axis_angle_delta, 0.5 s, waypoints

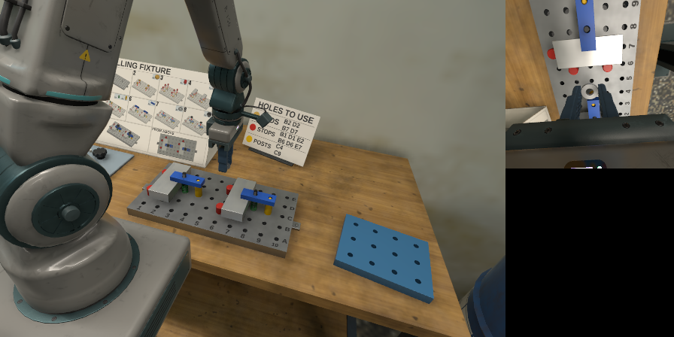R 415 -107 152, 0 1 -100, -100 1 0, 25. Base. Camera -131 -283 552, 80 15 -58, 25 -96 9

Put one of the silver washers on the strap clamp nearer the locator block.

position: -0.4 -8.6 -2.9; rotation: -0.97 0.07 -0.24 0.2; gripper: 1.4
base: 0.0 0.0 0.0
